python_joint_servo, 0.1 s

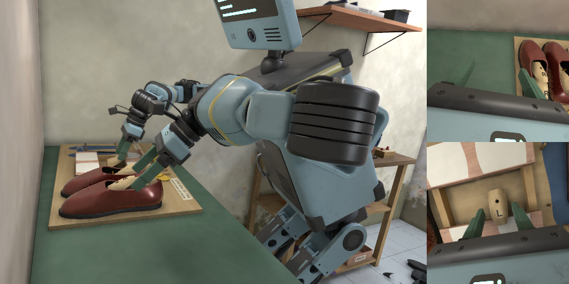R joints 113 49 -89 110 -113 74 52, 562 -220 64, 37 6 -93, 20 -98 2, 53. L joints 140 59 -108 139 -126 77 87, 491 232 169, 67 1 -74, 2 -100 0, 87. Torso joints 370. Base. Camera 485 849 423, -23 -94 -26, -97 21 11
right.servo_j([1.972, 0.861, -1.556, 1.918, -1.980, 1.297, 0.899])
right.gripper.move(0.053)
left.servo_j([2.447, 1.024, -1.878, 2.422, -2.191, 1.343, 1.525])
left.gripper.move(0.087)
torso.move(0.370)
base.move(0.000, 0.000, 0.000)

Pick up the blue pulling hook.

right.servo_j([1.986, 0.865, -1.545, 1.919, -1.961, 1.312, 0.890])
left.servo_j([2.420, 0.945, -1.867, 2.425, -2.229, 1.392, 1.618])
left.gripper.move(0.077)
